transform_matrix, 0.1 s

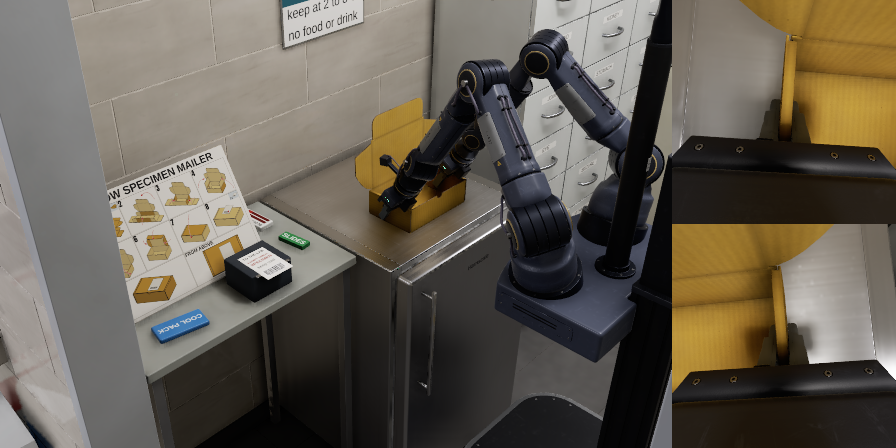R 576 -109 33, 54 0 -84, -1 -100 0, 9. L 576 116 23, 53 0 -85, 0 -100 0, 9. Base. Camera -648 1437 1122, 62 -58 -53, -69 -72 -2
right matrix: 0.842 -0.007 0.540 0.576 -0.009 -1.000 0.000 -0.109 0.540 -0.005 -0.842 0.033; gripper: 0.009
left matrix: 0.849 0.001 0.529 0.576 0.000 -1.000 0.001 0.116 0.529 -0.001 -0.849 0.023; gripper: 0.009
base: 0.000 0.000 0.000

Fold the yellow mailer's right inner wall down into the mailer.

right matrix: 0.842 -0.006 0.540 0.576 -0.001 -1.000 -0.008 -0.109 0.540 0.006 -0.842 0.024; gripper: 0.004
left matrix: 0.840 -0.007 0.543 0.576 -0.005 -1.000 -0.005 0.115 0.543 0.002 -0.840 0.018; gripper: 0.007
